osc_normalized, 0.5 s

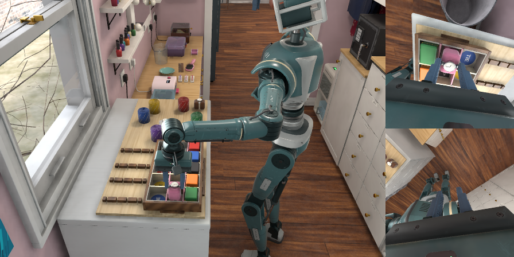R 290 -250 426, 1 0 -100, -1 -100 0, 30. L 197 729 96, 0 0 -100, 91 42 1, 39. Base. Camera -217 1388 843, 39 -73 -56, -89 -47 0

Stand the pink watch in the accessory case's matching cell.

[0.000, 0.000, 0.000, 0.000, 0.000, 0.000, 0.45, 0.002, 0.000, -0.170, 0.000, 0.000, 0.000, 0.37, 0.000, 0.000, 0.000]
